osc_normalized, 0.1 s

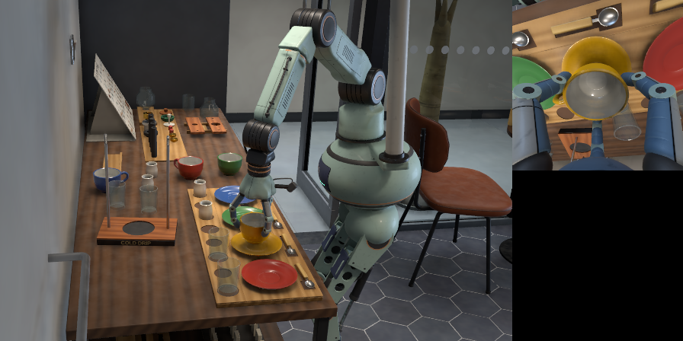R 344 425 87, 0 -1 -100, 57 82 -1, 79, tips 0 -50 146, 40 23 146, -41 22 146. Base. Camera 499 1905 834, -9 -92 -37, -100 8 5

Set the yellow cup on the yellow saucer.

[-0.013, 0.000, -0.036, 0.000, 0.000, 0.000, 0.10, 0.000, 0.000, 0.000, 0.000, 0.000, 0.000, 0.000, 0.000, 0.000, 0.000, 0.000, 0.000]
